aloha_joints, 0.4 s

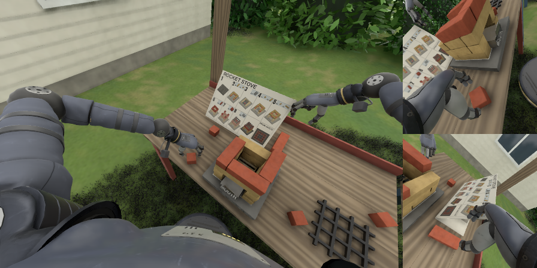R joints 84 54 -85 66 117 -66 -57, 622 -336 1035, 0 0 -100, 47 88 0, 58, tips 15 11 124, 24 83 125, 6 83 125, -10 40 66, -21 39 59. L joints 86 50 -123 111 83 -21 -15, 430 134 872, 0 0 -100, -29 96 0, 65, tips 15 -7 124, 24 -87 126, 6 -88 126, -10 -40 66, -21 -39 60. Torso joints 763. Base. Camera 123 15 1466, 59 12 -80, 21 -98 0
[1.509, 0.875, -2.151, 1.939, 1.457, -0.375, -0.268, 0.68, 0.015, -0.007, 0.124, 0.024, -0.087, 0.126, 0.006, -0.088, 0.126, -0.010, -0.040, 0.066, -0.021, -0.039, 0.060, 1.463, 0.943, -1.491, 1.156, 2.042, -1.147, -0.999, 0.60, 0.015, 0.011, 0.124, 0.024, 0.083, 0.125, 0.006, 0.083, 0.125, -0.010, 0.040, 0.066, -0.021, 0.039, 0.059, 0.763, 0.000, 0.000, 0.000]

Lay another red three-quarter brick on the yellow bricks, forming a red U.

[1.512, 0.877, -2.150, 1.940, 1.466, -0.378, -0.275, 0.68, 0.015, -0.006, 0.124, 0.024, -0.087, 0.126, 0.006, -0.088, 0.126, -0.010, -0.040, 0.066, -0.021, -0.039, 0.060, 1.262, 0.869, -1.461, 1.016, 2.063, -1.027, -1.168, 0.60, 0.015, 0.010, 0.124, 0.024, 0.083, 0.125, 0.006, 0.083, 0.125, -0.010, 0.040, 0.066, -0.021, 0.039, 0.059, 0.762, 0.000, 0.000, 0.000]
